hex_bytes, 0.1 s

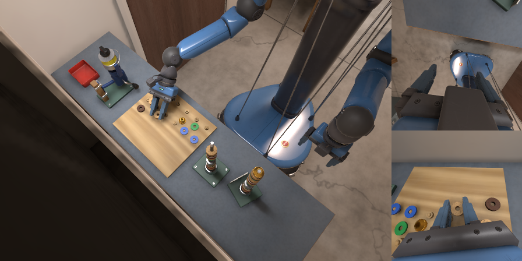R -189 854 437, -34 67 -66, -89 0 45, 29. L 349 767 248, 0 100 0, -72 0 70, 94. Base. Camera 892, -4 92 39, 100 5 0

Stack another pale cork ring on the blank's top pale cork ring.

87A7CF79D8138027EBB9D800800800800800800000800800800
